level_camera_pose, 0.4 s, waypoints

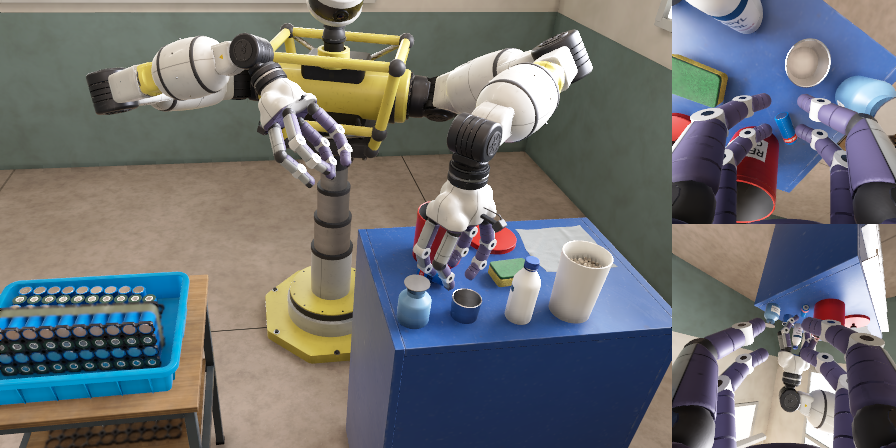R -6 630 1210, 56 64 -53, 56 18 81, 60, tips 30 -43 235, 29 42 235, -29 43 235, -29 -42 235. L 295 808 1058, 0 100 1, -82 1 -58, 42, tips 29 34 234, 29 -34 235, -29 -34 234, -29 34 235. Camera 1008, 2 55 84, 100 -3 0
R499657553556564447556518581060t500500500i500500500m500500500r500500500 L574702514500600501418501442042t500500500i500500500m500500500r500500500

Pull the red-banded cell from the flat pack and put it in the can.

R499657552556564447556518581060t500501500 L574709514500600500418500442042i500499500
